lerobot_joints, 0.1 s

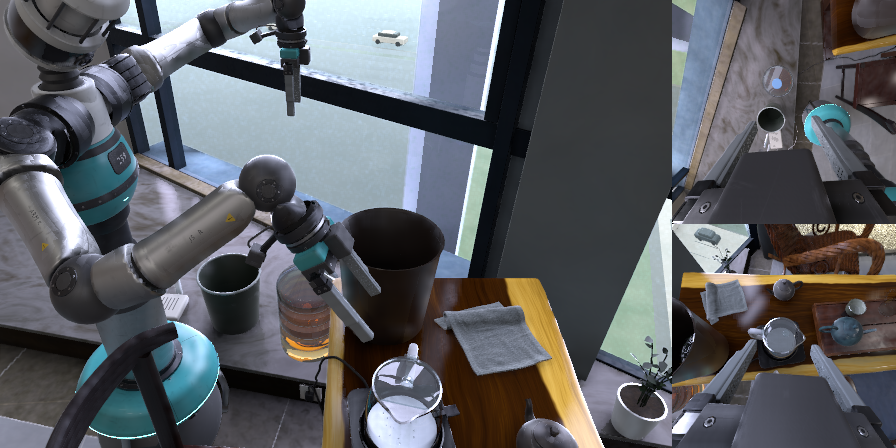R joints 62 46 -34 86 49 -89 24, 579 -316 294, 57 -4 -82, -8 -100 0, 80. L joints 114 67 -92 100 103 -108 35, 371 312 348, 0 0 -100, 0 -100 0, 80. Torso joints 138. Camera 582 -824 780, -8 82 -56, 100 10 0
{"right_j1.pos": 62.3, "right_j2.pos": 45.6, "right_j3.pos": -34.3, "right_j4.pos": 85.6, "right_j5.pos": 49.3, "right_j6.pos": -89.4, "right_j7.pos": 23.7, "right_grip.pos": 100, "left_j1.pos": 114.0, "left_j2.pos": 67.0, "left_j3.pos": -91.9, "left_j4.pos": 100.5, "left_j5.pos": 103.3, "left_j6.pos": -108.0, "left_j7.pos": 35.5, "left_grip.pos": 100, "t1.pos": 138.3}

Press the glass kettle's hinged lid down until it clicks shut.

{"done": true}
